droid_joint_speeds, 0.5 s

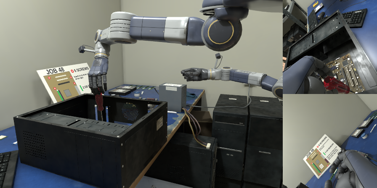R joints 36 39 -54 68 115 -46 4, 596 -28 226, -12 99 -5, 99 12 1, 8, tips 18 31 106, 18 63 108, 7 44 74, -10 40 66, -21 39 60. L joints 43 93 -100 42 83 -110 138, 526 471 200, 8 -12 -99, 79 -59 13, 23, tips 15 -29 124, 21 -68 125, 4 -66 125, -13 -62 121, -28 -65 109. Torso joints 669. Base. Camera -417 693 411, 88 -40 -24, -42 -91 -2

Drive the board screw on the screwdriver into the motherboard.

[0.00, 0.00, 0.00, 0.00, 0.00, 0.00, 0.00, 0.92, 0.000, 0.000, 0.000, 0.000, 0.000, 0.000, 0.000, 0.000, 0.000, 0.000, 0.000, 0.000, 0.000, 0.000, 0.000, -0.14, -0.09, 0.04, -0.36, 0.04, -0.09, 0.17, 0.92, 0.000, 0.000, 0.000, 0.000, 0.000, 0.000, 0.000, 0.000, 0.000, 0.000, 0.000, 0.000, 0.000, 0.000, 0.000, 0.000, 0.000, 0.000, 0.000]
